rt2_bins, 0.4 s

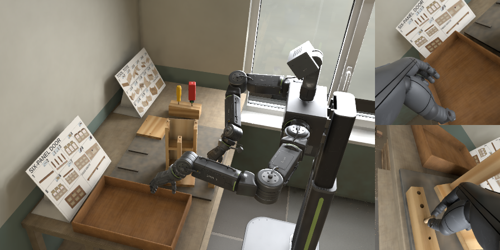R 406 132 893, 0 0 -100, 71 71 0, 0, tips 13 30 104, 14 46 105, 6 37 55, -8 34 49, -18 34 44. L 539 482 1050, -1 -1 -100, -100 0 1, 61, tips 12 -2 105, 18 -76 105, 3 -76 105, -11 -77 102, -23 -78 91. Base. Camera 168 1482 2134, 22 -78 -58, -96 -28 2

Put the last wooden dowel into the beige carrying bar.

0 132 130 188 128 128 130 255 128 128 128 128 128 128 128 128 128 128 129 127 128 128 128 128 128 128 128 128 128 60 128 128 128 128 128 128 128 128 128 128 128 128 128 128 128 128 128 128
